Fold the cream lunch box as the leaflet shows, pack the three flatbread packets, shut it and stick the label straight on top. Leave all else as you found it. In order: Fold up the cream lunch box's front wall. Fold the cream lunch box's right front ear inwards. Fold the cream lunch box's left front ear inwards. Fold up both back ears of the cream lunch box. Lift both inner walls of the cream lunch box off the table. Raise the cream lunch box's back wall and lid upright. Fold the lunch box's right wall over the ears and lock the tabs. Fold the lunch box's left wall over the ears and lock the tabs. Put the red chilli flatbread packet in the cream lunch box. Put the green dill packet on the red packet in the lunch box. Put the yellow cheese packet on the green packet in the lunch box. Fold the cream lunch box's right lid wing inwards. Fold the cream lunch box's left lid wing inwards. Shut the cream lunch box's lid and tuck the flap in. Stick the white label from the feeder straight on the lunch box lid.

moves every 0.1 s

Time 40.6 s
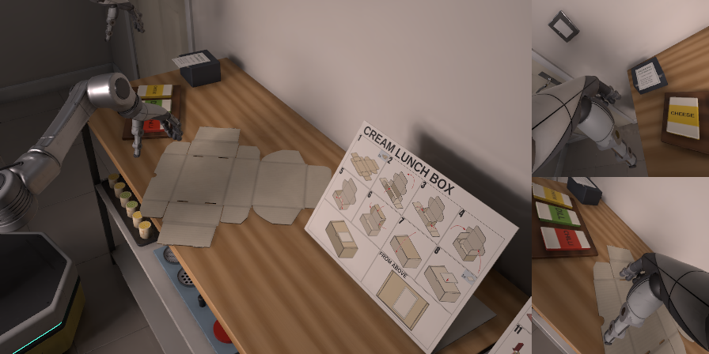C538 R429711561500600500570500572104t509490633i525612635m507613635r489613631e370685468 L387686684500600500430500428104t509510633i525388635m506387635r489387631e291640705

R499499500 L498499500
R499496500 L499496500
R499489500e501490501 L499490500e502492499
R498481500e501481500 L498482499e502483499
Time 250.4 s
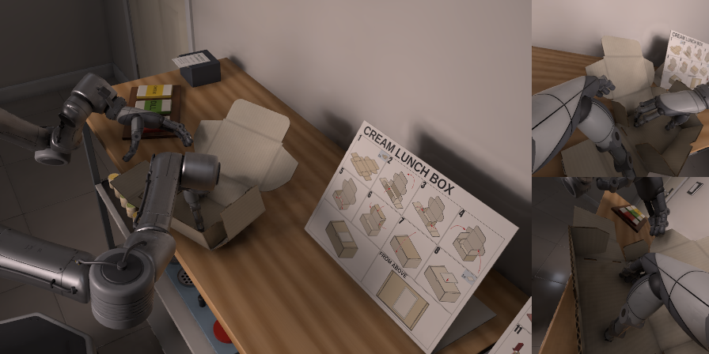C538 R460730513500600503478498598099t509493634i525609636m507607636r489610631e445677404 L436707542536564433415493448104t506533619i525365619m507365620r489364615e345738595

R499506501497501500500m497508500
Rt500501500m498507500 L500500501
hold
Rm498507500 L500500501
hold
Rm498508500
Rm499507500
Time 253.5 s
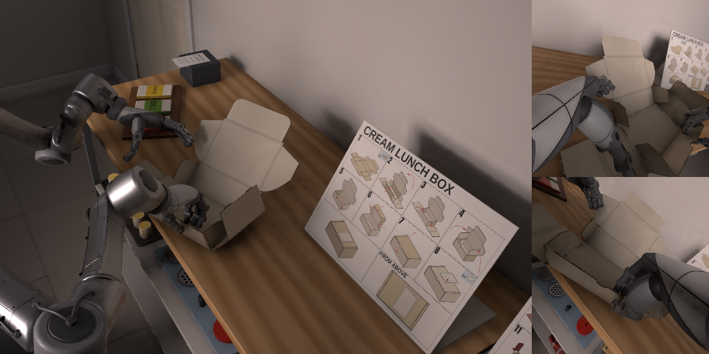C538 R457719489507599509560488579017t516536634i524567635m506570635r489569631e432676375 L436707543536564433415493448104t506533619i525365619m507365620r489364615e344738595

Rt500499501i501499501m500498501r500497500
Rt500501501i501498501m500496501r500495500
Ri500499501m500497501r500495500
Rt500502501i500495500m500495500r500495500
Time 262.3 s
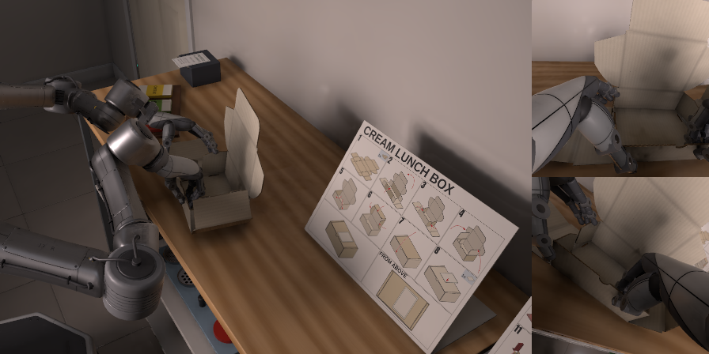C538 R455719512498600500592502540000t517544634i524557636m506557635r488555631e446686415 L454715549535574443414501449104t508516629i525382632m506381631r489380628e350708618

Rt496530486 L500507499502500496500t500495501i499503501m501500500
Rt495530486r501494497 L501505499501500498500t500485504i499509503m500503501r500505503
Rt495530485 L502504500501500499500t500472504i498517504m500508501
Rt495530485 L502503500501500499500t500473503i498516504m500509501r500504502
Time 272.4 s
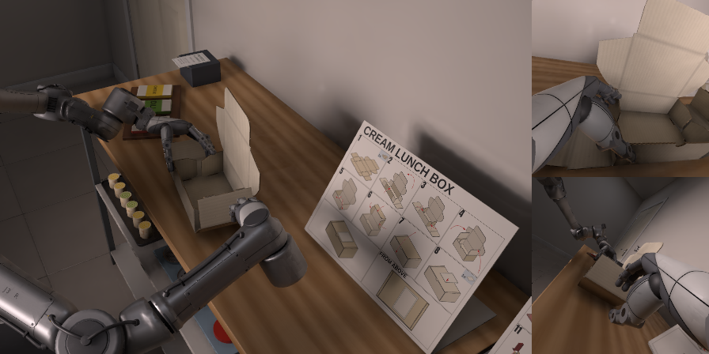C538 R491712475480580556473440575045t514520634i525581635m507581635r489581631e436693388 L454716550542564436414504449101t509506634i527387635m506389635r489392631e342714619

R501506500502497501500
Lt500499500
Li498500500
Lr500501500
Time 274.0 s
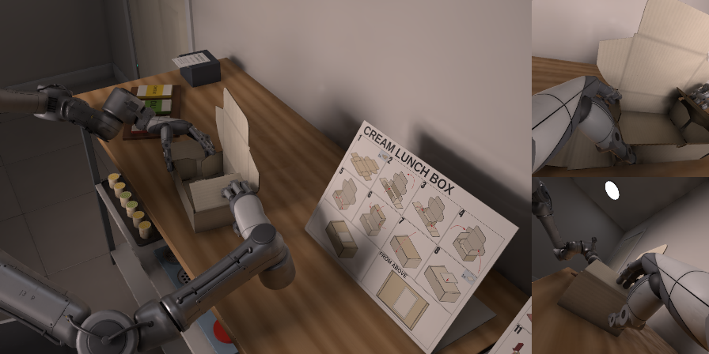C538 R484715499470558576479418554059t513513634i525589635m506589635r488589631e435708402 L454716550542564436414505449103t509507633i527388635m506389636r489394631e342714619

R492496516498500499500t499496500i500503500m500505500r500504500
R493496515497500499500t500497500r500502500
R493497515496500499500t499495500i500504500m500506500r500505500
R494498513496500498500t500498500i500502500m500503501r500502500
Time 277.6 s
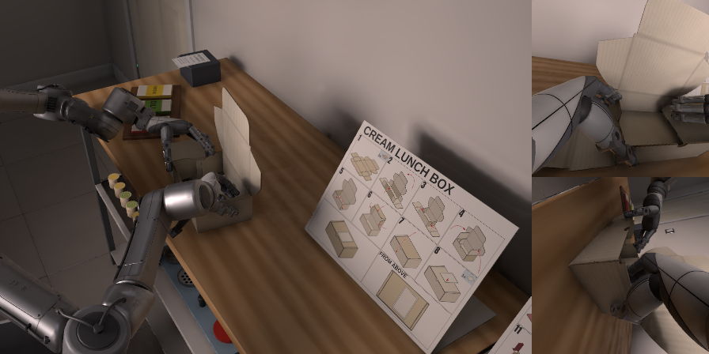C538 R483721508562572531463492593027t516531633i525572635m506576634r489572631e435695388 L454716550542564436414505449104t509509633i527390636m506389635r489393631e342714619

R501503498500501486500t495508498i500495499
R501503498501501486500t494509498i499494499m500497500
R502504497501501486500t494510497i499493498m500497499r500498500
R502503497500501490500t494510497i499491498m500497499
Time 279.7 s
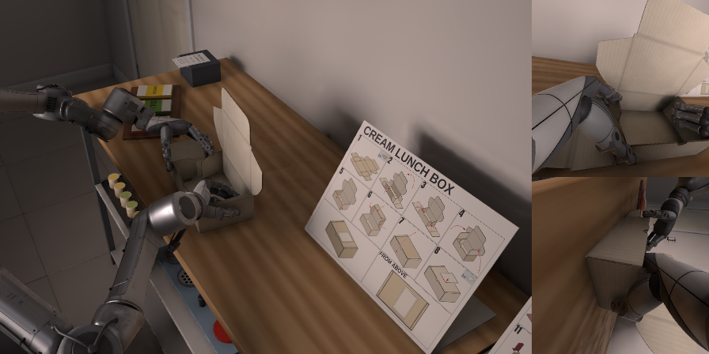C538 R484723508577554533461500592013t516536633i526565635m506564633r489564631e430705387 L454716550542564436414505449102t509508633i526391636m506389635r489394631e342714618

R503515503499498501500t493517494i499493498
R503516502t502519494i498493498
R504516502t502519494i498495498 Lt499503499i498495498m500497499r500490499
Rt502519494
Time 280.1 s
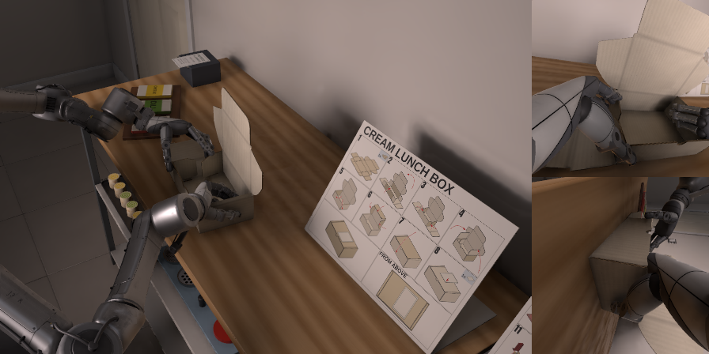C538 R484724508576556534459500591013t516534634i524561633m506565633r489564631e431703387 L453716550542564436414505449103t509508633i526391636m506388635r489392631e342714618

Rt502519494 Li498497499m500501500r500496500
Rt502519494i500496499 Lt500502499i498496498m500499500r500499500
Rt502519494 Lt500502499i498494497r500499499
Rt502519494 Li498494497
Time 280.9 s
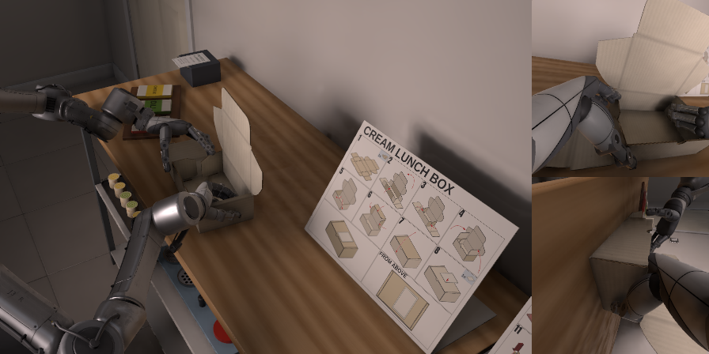C538 R484725508575557533460501592013t516534634i524560633m506565633r489564631e431703388 L453716550542564436414505449104t509512632i525387635m506386634r489384630e342714618

Rt502519494 Li497490494
Rt502519494i500497499 Li497488493
Rt502519494
Rt502519494 Li498495497m500499500
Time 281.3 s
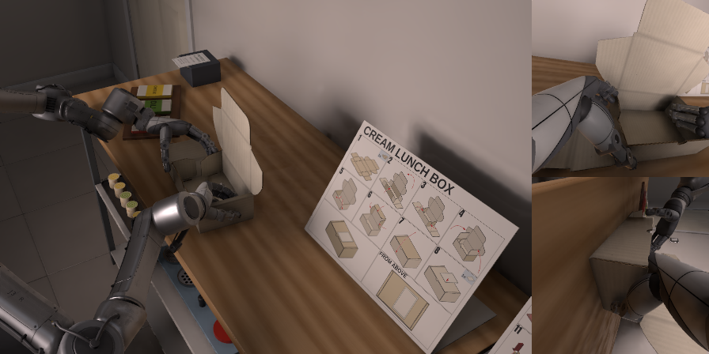C538 R484725508575557533460501592012t516535633i524560633m506565633r489564631e431703388 L453717550542564436414504449104t508513632i523377629m506385634r489384630e342714618

Rt502518495 Li499500500
Rt502518495 L500500500500500500500i500503502
Rt501516496i500499500 Li501505503
R506513502t501514496m500501501 Li501506504
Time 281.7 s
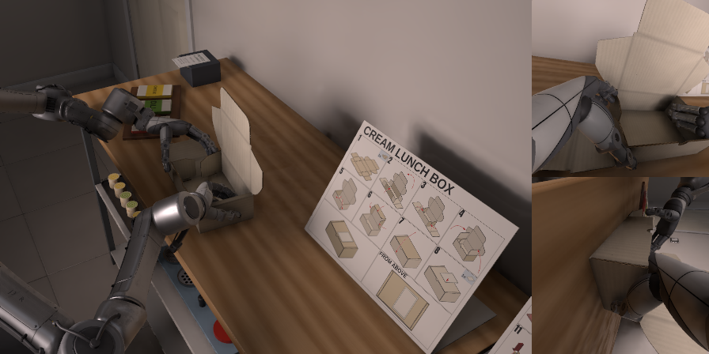C538 R484725508575557533460501592012t516535634i524560633m506565633r489564631e431703388 L453717550542564436414504449104t508513632i523377629m506385634r489384630e342714618

R508513503t501512497i500501500 Li501507504
R509513503t501511497m500502501 L501501500i501507504
R509513503t501510497 Li501507503
R509513502t501509497 Li500506502
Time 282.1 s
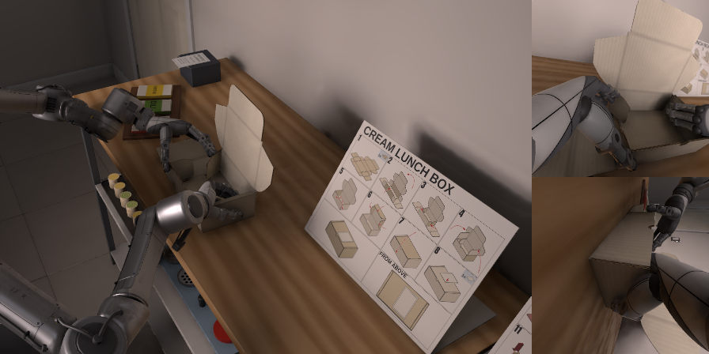C538 R486726509575558532460501592012t516536634i524562633m506567634r489564631e432702389 L453717550542564436414504449104t508514631i525384633m506385634r489384630e342714618

R508513502t500508498 Lt500498501i500504501
Rt500508498
Rt500508498 Lt500497501
Rt500508498
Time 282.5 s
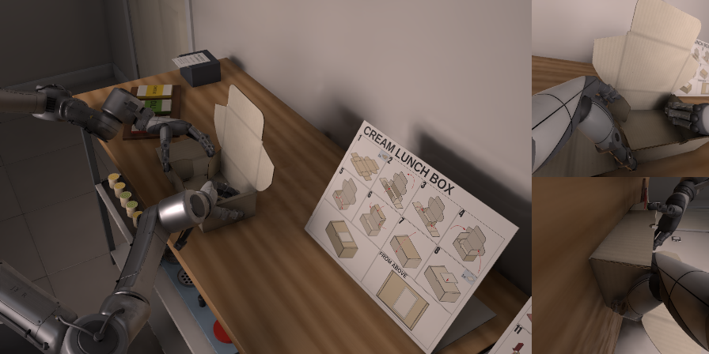C538 R486726510575558532460501592012t516536634i524562633m506567634r489564631e433702390 L453717550542564436414504449104t508514632i525387634m506385634r489384630e342714618

Rt500508498
Rt500508498 L500500501t500500499i500497498m500498498r500498499
Rt500508498 L499500504498500499500t500503498i500494496m500496497r500496498
Rt500508498i500500501 L497499506497501498500t500501499i500495498m500498499r500498499
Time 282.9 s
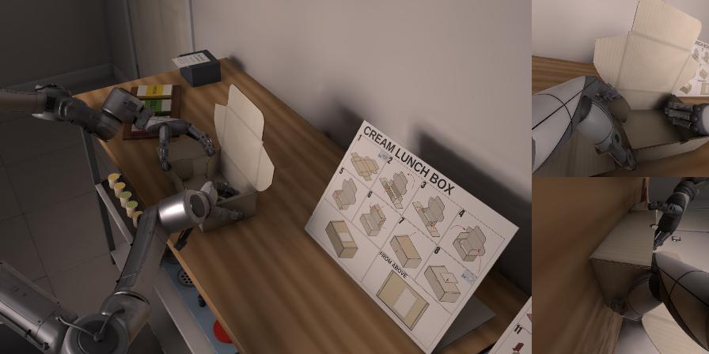C538 R486726510575558532460501592012t516536634i524562633m506567634r489564631e433702390 L453717551542563435414504449104t508514631i525385633m506383633r489383629e341714619

Rt500508498 L496499507497501497500t500504497i500492496m500496498r500496498
Rt500507498 L497500507496501497500t500504498i500495498r500497498
Rt500507498 L499502506495501498500t499507497i500494496m500494496r500494496
Rt500507498i500499499 L501504505494502498500t500503499i500499500m500498499r500498498
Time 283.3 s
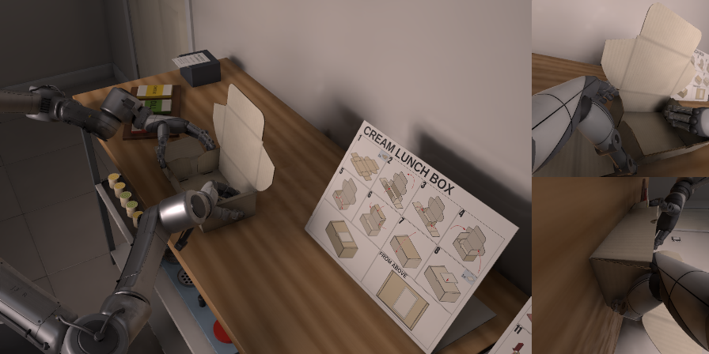C538 R486726510574558532460501591012t516537633i524562635m506567634r489564631e433701389 L452716554543558431414505450104t508519628i525377629m506379630r489378626e336716619

Rt500507498 L503506503493502497500t499504498i500497498m500496497r500496497
Rt500507498 L504507502492501497500t500501499i500500499m500499499r500498499
R505511500t500507498 L504507502491501497500t499505498i500496496m500495496r500495497
Rt500507498 L505507502491501497500t500503499i500498498m500497498r500498499
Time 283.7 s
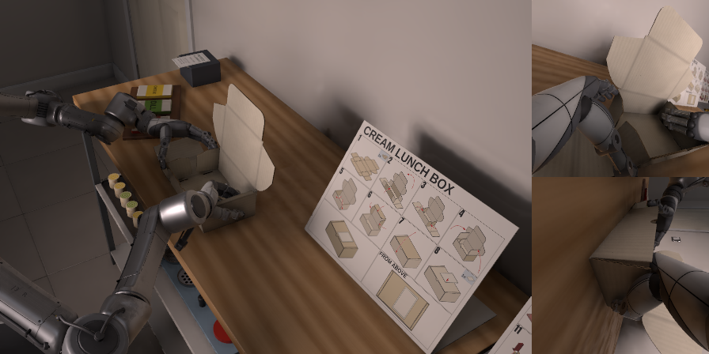C538 R486726510574558532459501591012t516537633i524563634m506567634r489564631e433701389 L453718554544548424413503452104t507522627i525376627m506375628r489374624e332720618

Rt500507498 L505508502491501497500t499506498i500494496m500495496r500495496
Rt500507498 L505508501492501498500t500503499i500498499m500498499r500498498
R505511500t500507498 L506506498493501498500t499506497i500495496m500495496r500495496
Rt500507498 L507505494495500498500t499508493i500493495m500493495r500493494
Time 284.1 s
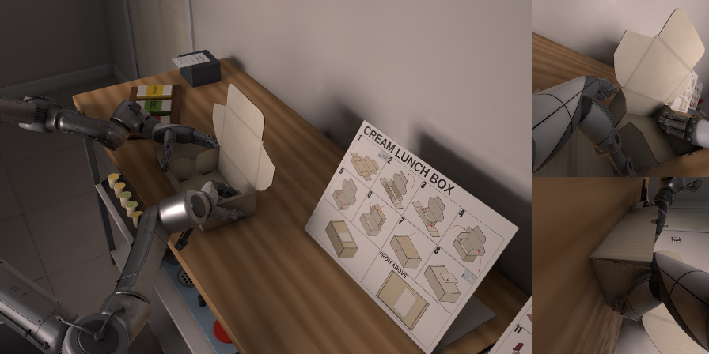C538 R486726510574558532459501591012t516537633i524563634m506567634r489564631e433701389 L455721554544537418412500453104t507526626i525371624m506370624r489370620e331724615

Rt500507498 L509505487497500499500t499511490i500490491m500490491r500492493
Rt500507498 L508503486t499513489i500489490m500490490r500492493
Rt500506498 L505501490t499514488r500492493
Rt500504499r500499500 Lt500508490m500496496
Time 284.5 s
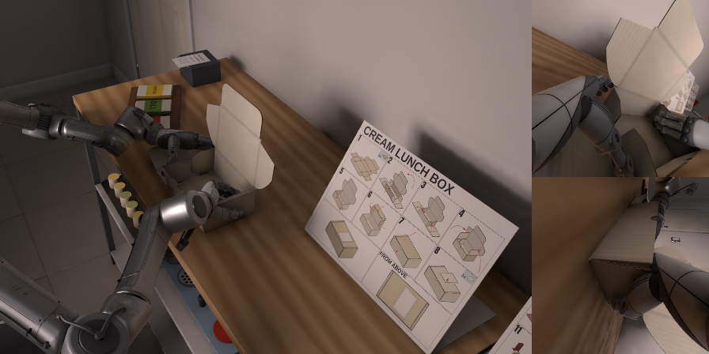C538 R487726510574559533459501591009t517540633i524563634m506567634r489565631e433701389 L458722550544534417411500454104t506537617i525359613m506359614r489360611e334727612

Rt500504499 Lt500504494
Rt500504499
Rt500504499 Lt500504495
Rt500504499
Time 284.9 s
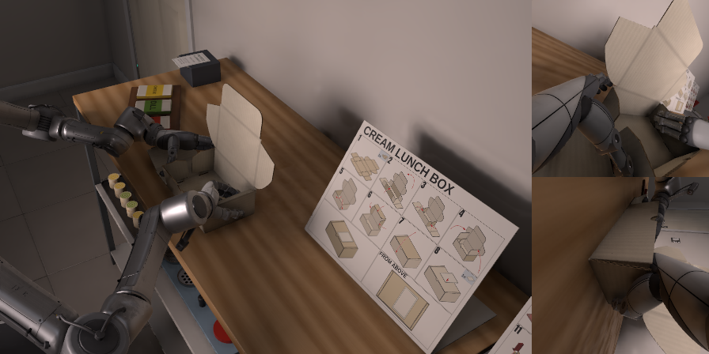C538 R487726510574559533459501591009t517540633i524563634m506567634r489564631e433701389 L458722550544534417412500453104t506538615i525357612m506357612r489357609e334728611

Rt500504499 L502501499
Rt500504499 Lt500504495
Rt500504499 Lt500504495
Rt500504499 Lt500504495
Rt500504499
Rt500504499 Lt500502497i500502502m500501501r500502502
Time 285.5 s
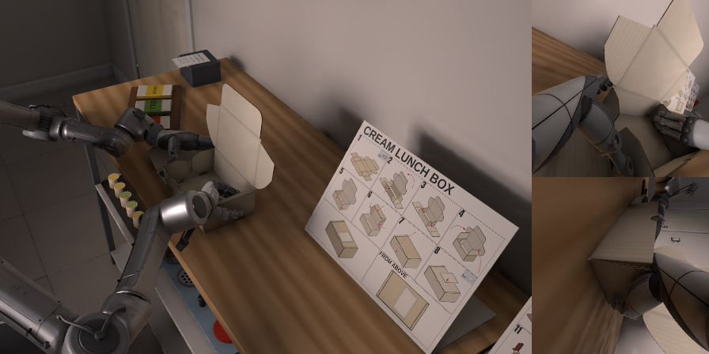C538 R487726510574559533459501591009t517540633i524563634m506567634r489564631e433701389 L458722550544534417412500453104t506540614i525357612m506357612r489357609e334728611

Rt500504499 L500500500500499500500t500500499m500502502r500504504
Rt500504499 L499499500t499495504i500504503m500502501r500506506
Rt500504499 L498499500500498500500t498487509i500508505m500504502r500506505
Rt500504499 L498499501500498500500t498480512i499512507m500507503r500505504e497503499
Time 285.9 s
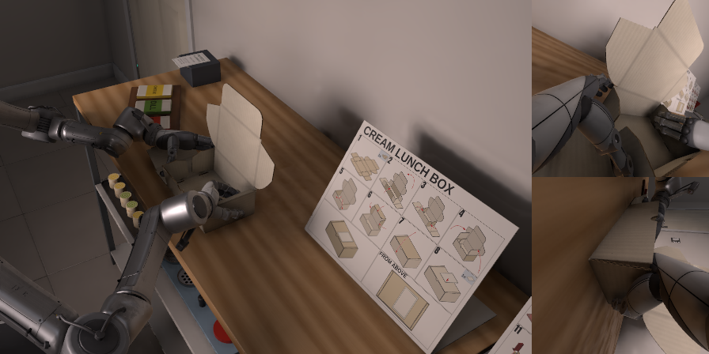C538 R487726510574559533459501591009t517540633i524563634m506567634r489564631e433701389 L457722550545534418412500452104t506536617i525364617m506361614r489363615e333729610

Rt500504499 L498499501500498500500t497476513i499513507m500508504e498502499
Rt500504499 L499499500500498500500t497470514i499515507m500509505r500503503e499504497
Rt500504498r500498499 Lt497471513i500513506m500509505r500504504e499505495
Rt500505498 Lt497476510i500508504m500506504r500504504
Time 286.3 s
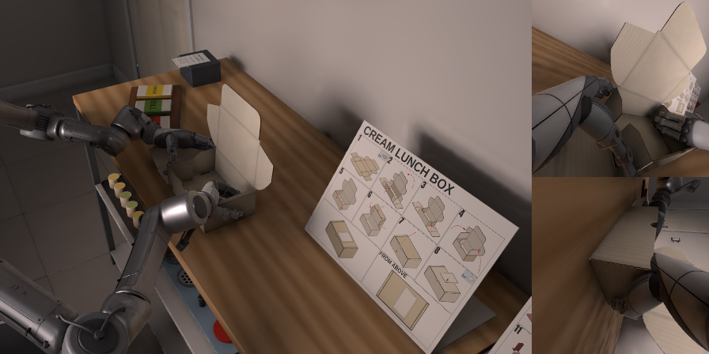C538 R487726510574559533459501591010t517539633i524562634m506567634r489563631e433701389 L456721551545534418412500452104t507524624i525377624m506372620r489368619e332728612

Rt500505498 Lt497472511i500510505m500505503
Rt500505499 Lt497471510i499510504m500504502r500502501
Rt500506498 Lt497471509i499511504m500504502r500503502
Rt500506498 Lt497470508i499512504m500503502r500503502
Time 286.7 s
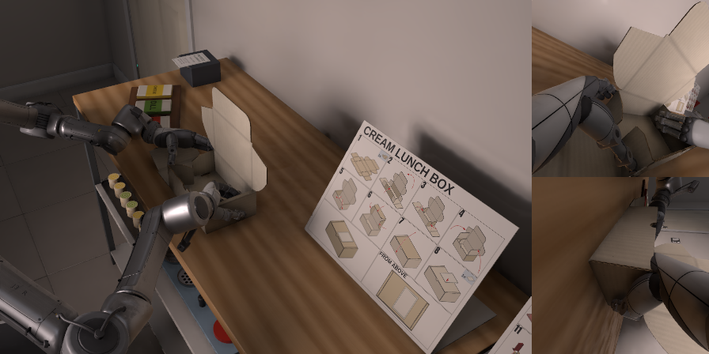C538 R487726510574559534458500591011t517538633i524562634m506567634r489563631e433700389 L456721552544535417412500453104t508515631i525382627m506377623r489371621e332726613

Rt500506498r500500501 Lt497472506m500503502r500503502
Rt500506498 Lt497472506i499509503
Rt500506498 Lt497472506
Rt500506498 Lt497473506
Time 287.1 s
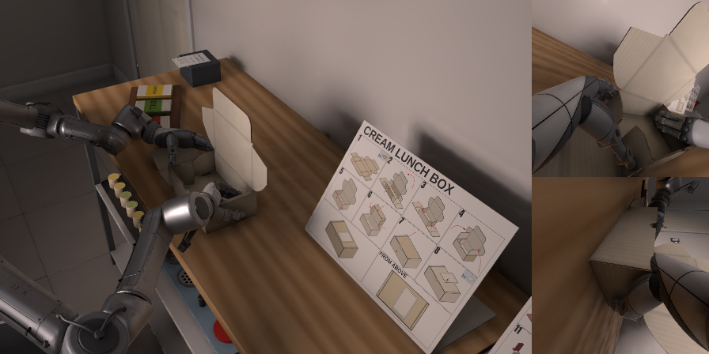C538 R487726510574559534458500591011t516537633i524562634m506567634r489563632e433700389 L456721551544535417412500453104t508514631i524381627m506379625r489373623e332726613

Rt500506498 Lt497473506
Rt500506499 Lt497473506
Rt500507499 Lt497474506
Rt500507498 Lt497474506
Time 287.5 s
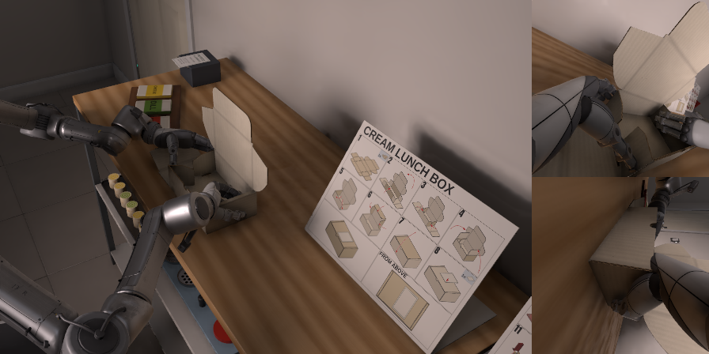C538 R487726510574559534458500591011t516537633i524562634m506567634r489563632e433700389 L456721551545535417412500452104t508514631i524381627m506379625r489373623e332727612

Rt500507498 Lt497474506
Rt500506498 Lt497474506
Rt501510497i500498500m500499500 Lt497474506
Rt502522491i499492497m500496498r500500499 Lt497474506
Rt504534483i498485493m500492496r500499499 Lt497474506
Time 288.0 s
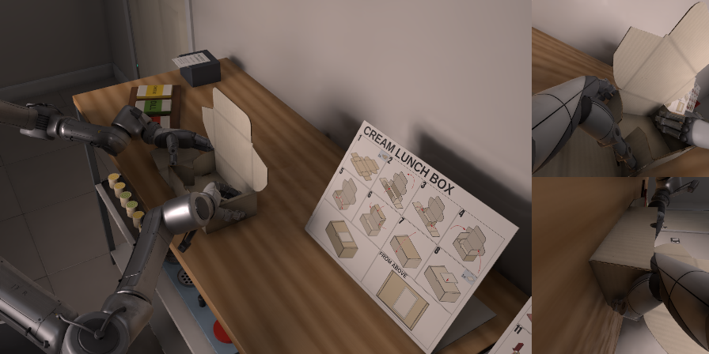C538 R488726510574559534458500591007t517539633i524559633m506565633r489563631e433700389 L456721551545534417412500452104t508514631i524381627m506379625r489373623e332727612

Rt504534483i498486493r500498499 Lt497474506
Rt504533484r500495498 Lt497474506
Rt504533484 Lt497474506
Rt504533484 Lt497474506
Rt504533483m500497499 Lt497474506
R500511502t504533483 Lt497474506
R501513502t504533483 Lt497474506
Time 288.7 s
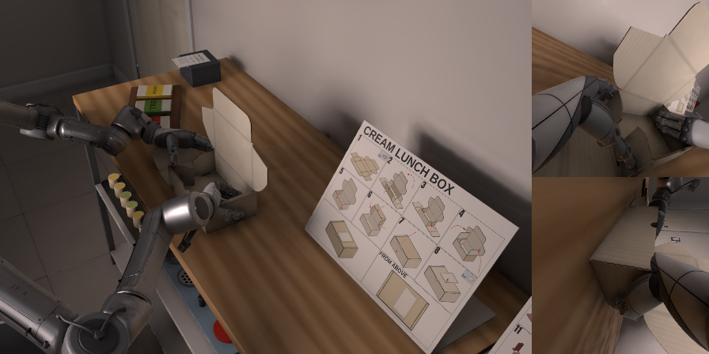C538 R488726510574558533459501591004t517540633i524559633m506562632r489562631e433700389 L456721551545534418412500452104t508514631i524381627m506379625r489373623e332727612

R502515502t504533483 Lt497474506
R502517503t504533483 Lt497474506
Rt504533483 L503501496t497474506
Rt504533483 Lt497474506
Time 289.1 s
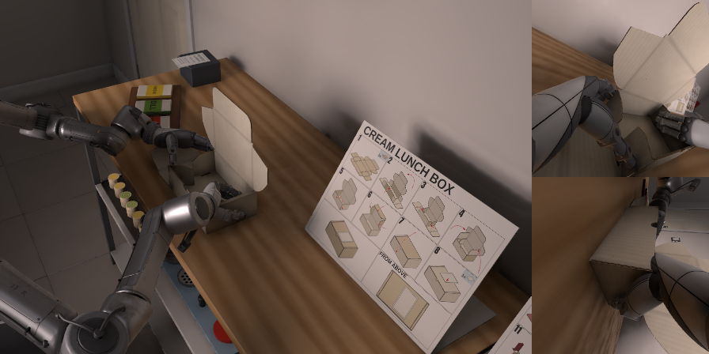C538 R488727510574559533458501591004t517540633i524559633m506562632r489562631e433700389 L456721551545535418412500452104t508514631i524381627m506379625r489373623e332727612

Rt504533483 Lt497474506
Rt504533483 Lt497474506
Rt503530486i498489495m500499500 Lt497474506
R502517502t502523490i499493497m500501500r500498499 Lt497474506
R502518502t501518493i499496498m500502501 Lt497474506
Rt501514495i499497499m500503501r500499500 Lt497474506
Rt501512497i499499500m500503502 Lt497474506
Rt500510497m500503501 Lt497474506
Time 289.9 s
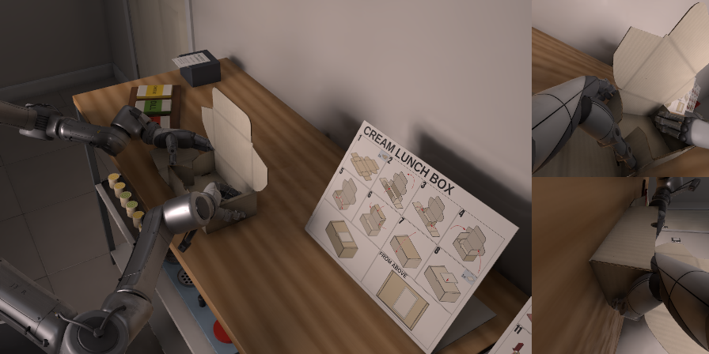C538 R488727510573559533458501591008t517539633i524560633m507565633r489563631e434699389 L456721551545534418412500452104t508514631i524381627m506379625r489373623e332727612

Rt500509497i501500500m500502501r500499500 Lt497474506
Rt500508497 Lt497474506
Rt500508497i500501500 Lt497474506
Rt500507498m500501500r500501500 L503500497t497475506
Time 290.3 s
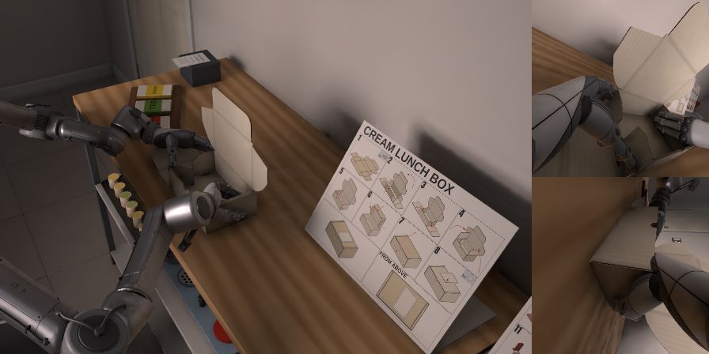C538 R487727510573560533458501591010t517538633i524561633m507566634r489562631e434699389 L456721551545534418412500452104t508514631i524381627m506379625r489373623e332727612

Rt500507498 L501500500t497485504i500504502m500497500r500499499
Rt500507498 L499500504t497504498i500494498m500492498r500496497
Rt500507498r500499500 L496500507500497500500t498516491i500488495m500489497r500494495
Rt500506498 L493497510t498515493i500498501m500501504r500504503
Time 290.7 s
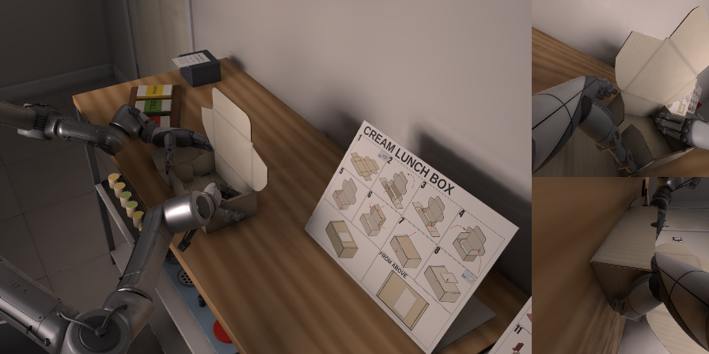C538 R487727510572561533458501591010t517538633i524561633m507567634r489563631e434699390 L455721553546535418413500451104t508520629i524372624m506370623r489369619e330727612

Rt500506498 L487493513500496500500t498501499i500501501m500501501r500503502
Rt500506499i500501501 L481486517500495500500t498486505i500510505m500506502r500506505
Rt500506499 L476476520500496500500t500501499i501500500m500499500r499500500
Rt500506498 L475468520t500502498i500501502m500503504r500503502e478472525
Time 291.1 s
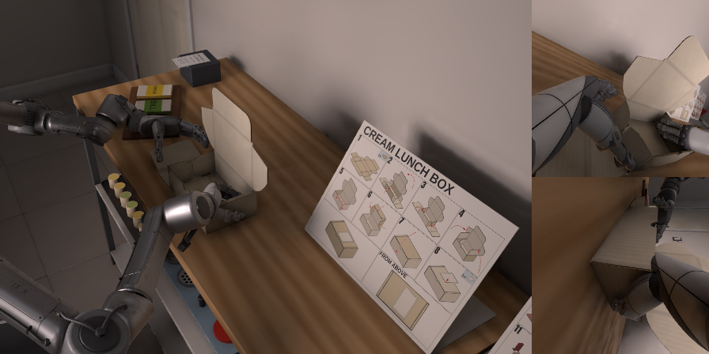C538 R487727510572561533458501591011t517538633i524562634m507567634r489563631e434699390 L446713560551534421416500446104t508518630i525377628m506374626r488374623e322726615

Rt500506498 L480467515502503499500t500503498i500503504m500506506r500506504e484462529
Rt500506498 L487472508505506499500t501494502i500509506m500510507r500509506
Rt500506499 L494480504508510499500t501491505i500511506m500511506r500511506
Rt500506499 L497488504511512498500i500511504m500511504r500511504
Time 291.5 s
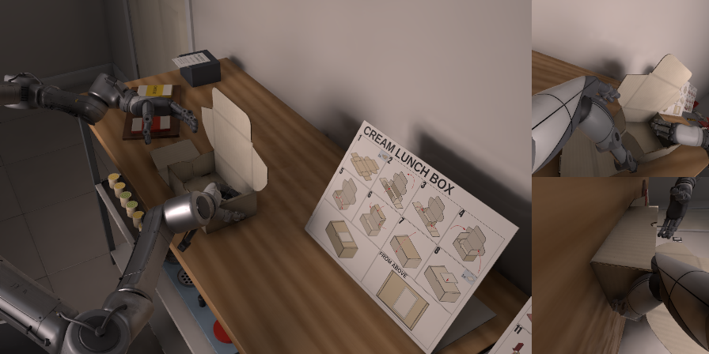C538 R487727510572561533458501591011t517538633i524562634m507567634r489563631e434699390 L441703564544541420411506455104t508514631i525386634m506385634r489385630e318709626

Rt500506499 L500493505512514498500t500498501i500511502m500511502r500511502
Rt500506498 L501494505512514498500t500498501i500510501m500511501r500510501
Rt500506498 L501494505512514498500t501496501i500509500m500511500r500510500
Rt500506498 L501495504512514498500t501492502i500509500m500511500r500510500
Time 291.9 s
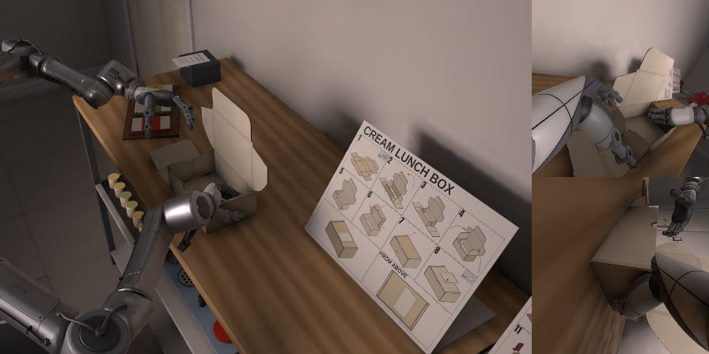C538 R487727510572561533458501591011t517538633i524562634m507567634r489563631e434699390 L440701565529553420404515475094t509510633i525399635m506399635r489398631e320685634

Rt500506498 L501496505513514498500t502490501i500510500m500511500r500510500
Rt500506498 L502496507513513498500t502489501i500511500m500511500r500511500
Rt500506498 L502495507513512498500t502489500i500511500m500511500r500511500e515443498
Rt500506499 L502495506513513498500t502490500i500511500m500511500r500511500e514472497
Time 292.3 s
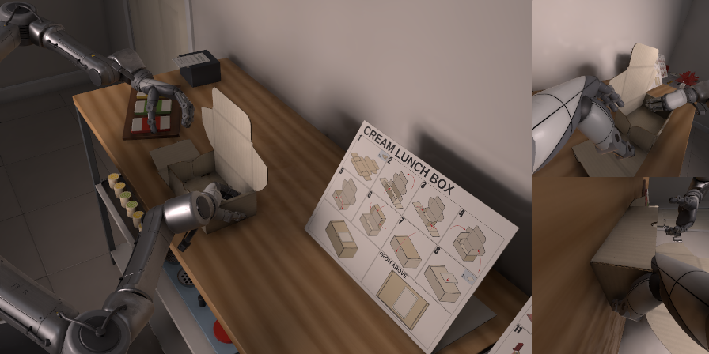C538 R487727510572561533458501591011t517538633i524562634m507567634r489563631e434699390 L440700568517566427402521497067t511496634i525413635m506413635r489412631e326659636

Rt500506499 L501496503513514499500t502490500i500505500m500505500r500505500e513498498
Rt500506499 L501496502513515499500t502490500i500505500m500505500r500505500e511507499
Rt500506498 L501497503513515498500t502489500i500503500r500504500e514505498
Rt500506498 L501497503513514498500t500498500i500502500m500501500
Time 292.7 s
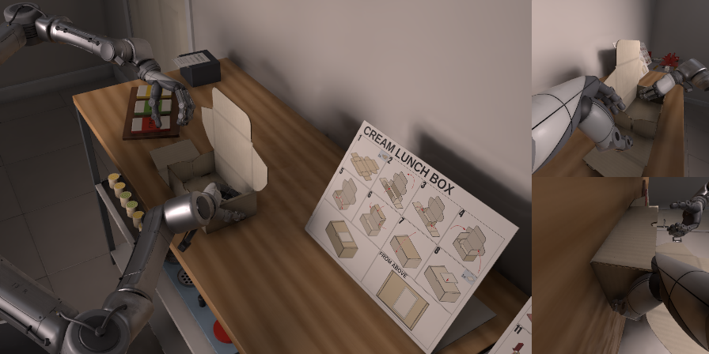C538 R487727510572561533458501591011t517538633i524562634m507567634r489563631e434699390 L439699570504578438405522521048t513484634i525419635m506419635r489418631e330659635

Rt500506498 L501497503513514498500t501487499i500509499m500505499
Rt500506498 L502496503513514498500t500499500i500501500m500501500
Rt500506498 L502497503513514498500t501496500
Rt500506498 L502497502513514498500m500498500
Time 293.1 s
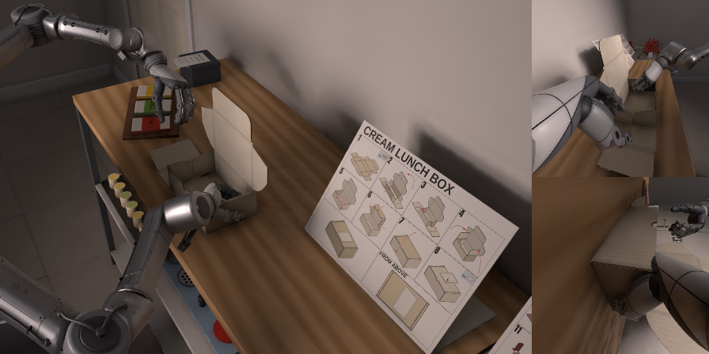C538 R487727510572561533458501591011t517538633i524562634m507567634r489563631e434699390 L439698572496589454412519544043t514480634i525421635m506421635r489419631e336659634

Rt500506499 L501497502513514498500
Rt500506499 L501497502512514498500t500499500
Rt500506499 L501498502508509499500
Rt500506498
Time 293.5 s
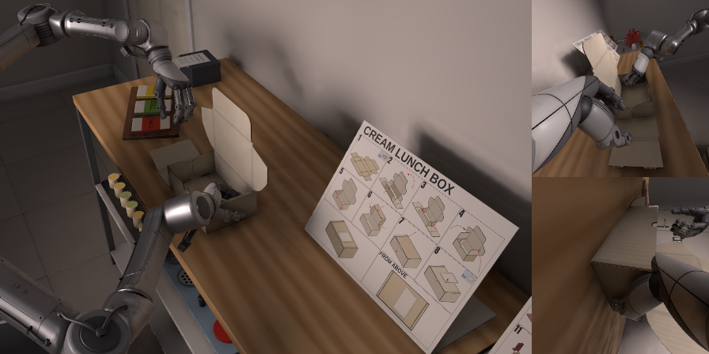C538 R487727510572561533458501591011t517538633i524562634m507567634r489563631e434699390 L439698573492594468421514560042t514479634i525420635m506420635r489419631e342658633

Rt500506498
Rt500506498
R503514502t500508498i500499499
R502510501504497493500t501516495i500494498m500498500
R501505500505493493500t502522492i499491497m500496499r500498499
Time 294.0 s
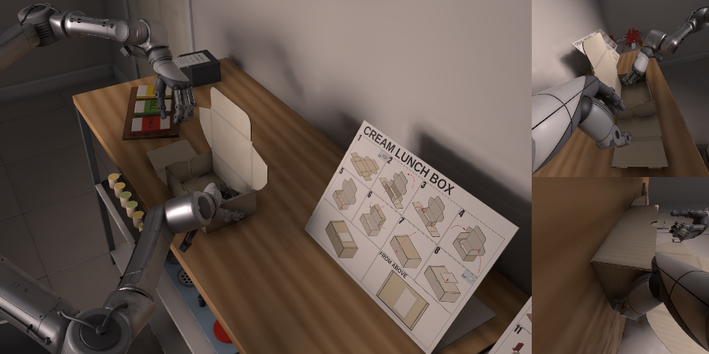C538 R487727510571560535455501589008t517540633i524561634m507566634r489564632e434698389 L440698573492594468421514560042t514479634i525420635m506420635r489419631e342658632

R500501498505490493500t502521492i499492497
R500497497504490494500t501515494i499494497r500498499
R500496497504494495500t500505498i500497499m500501500r500499500
R500495499t500499501i500499500r500500501
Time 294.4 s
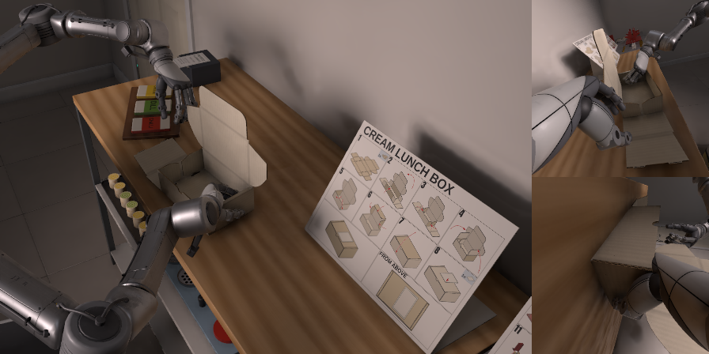C538 R487726510570557544446500584007t517540633i524562634m507565633r489564632e435690386 L440698573492594467421514560042t514479634i525420635m506420635r489419631e342658633

R498496501502499497500t500499500m500502500
R497496502
R497495503t500501499r500501499
R497495503i500501500m500501501 Lm501499501
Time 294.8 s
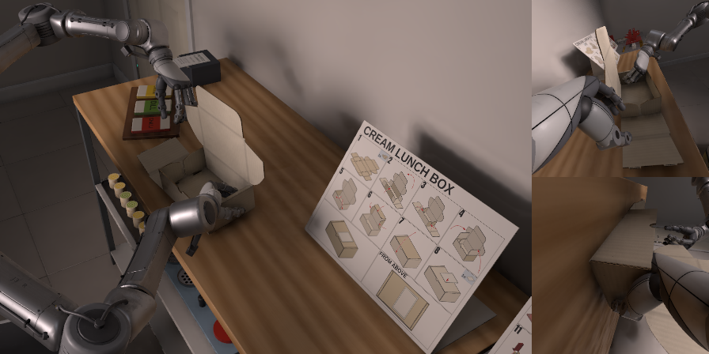C538 R486724511570555545446500584011t516537633i524561634m507566633r489564632e435691386 L440698573492594467421514560042t514479634i525420635m506421635r489419631e342658633

R497496503t500499499i500505500m500505501r500505500 Lm501498501
R497495502500500501500t500500499i500503500m500502500r500503500
R497488499497500506500t500497499i500505500m500504500r500505500 Lm500497501
R497480494493500511500t499493500i501509501m500507501r500509500
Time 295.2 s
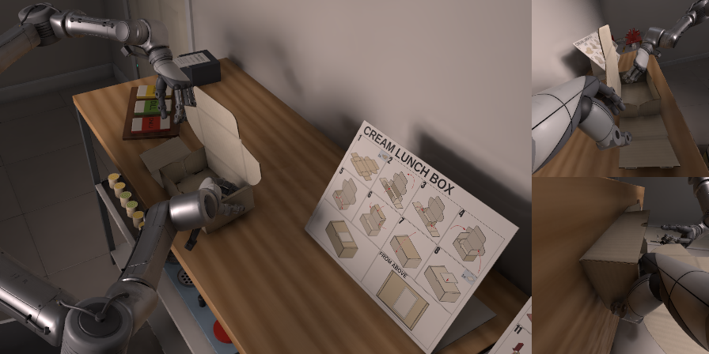C538 R485721511567560544446500584020t516532633i524566634m507570634r489569631e436688386 L440698573492594467421514560042t514479634i525420635m507420636r489419631e342658633

R496476492491500514500t498488500i501513501m500511501r500511500 Lm500497500
R496477492490501515500t498487501i501512501m500510501r500511500 Lm500499500
R495479495490503516500t499493501 Lm500500499
R494482498491505516500i500504500m500502500 Lm500501500
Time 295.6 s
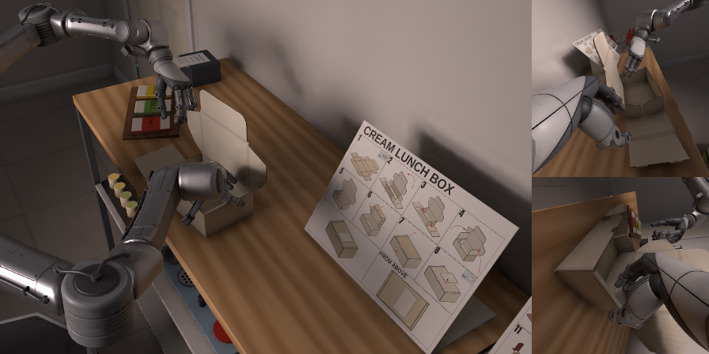C538 R483713508554578533448499585044t514520634i525579635m507581635r489581631e440668388 L440698573492594467421514560043t514479634i525420635m507419635r489419631e342658633

R493484501492506515500
R494485502493507515500
R493487504493508514500
R492489506493509514500
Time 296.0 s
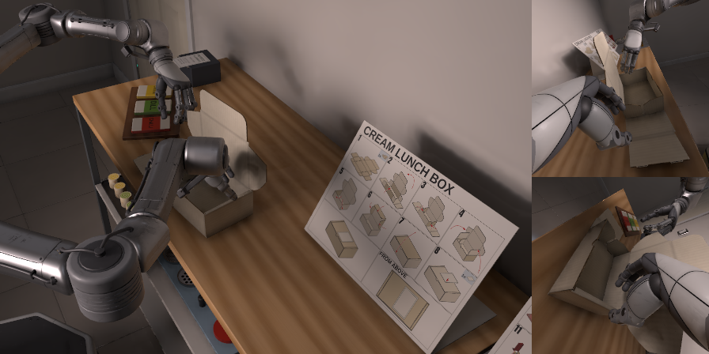C538 R480708509539590519458499591045t514521634i525581635m507581635r489582631e443661394 L440698573492594468421514560043t514479634i525420635m507420636r489419631e342658633

R491493508494510514500
R491495509495510514500
R491498512495510513500 L499499499
R490501514496511513500
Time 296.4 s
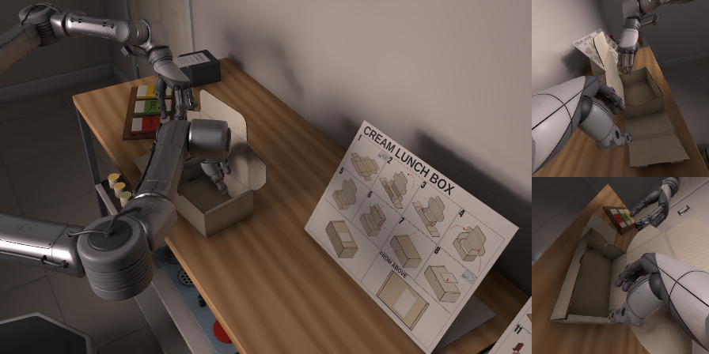C538 R476707513522597507472499596045t514521634i525581635m507581635r489582631e446658402 L440698573492594468421514560043t514479634i525420635m507420636r489419631e342658633

R489504516497512512500
R489506516498513512500
R488507517498512512500e505501520
R489507517498512512500e504499519
